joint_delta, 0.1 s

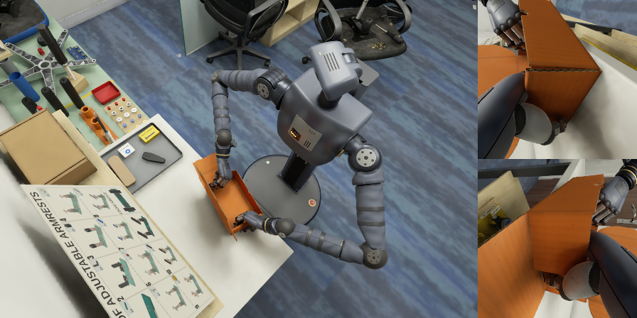R joints 2 57 -37 130 30 -35 -44, 424 -163 765, 71 -5 -70, 5 100 -1, 0, tips 16 40 124, 22 52 126, 4 50 125, -12 48 122, -27 47 108. L joints 59 49 -93 114 -132 21 142, 475 57 762, 63 -18 -76, 23 97 -4, 5, tips 13 -37 123, 20 -56 124, 4 -57 125, -12 -58 121, -28 -61 109. Torso joints 623. Base. Camera 763 205 2015, -36 -28 -89, -71 70 7

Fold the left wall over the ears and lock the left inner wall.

R501501500502501499500500t501536480i496470482m501491495r501497499l501499500 L481507519511474504501495t503489497i500503499m500502499r500502499l500500500 T499 B500500500
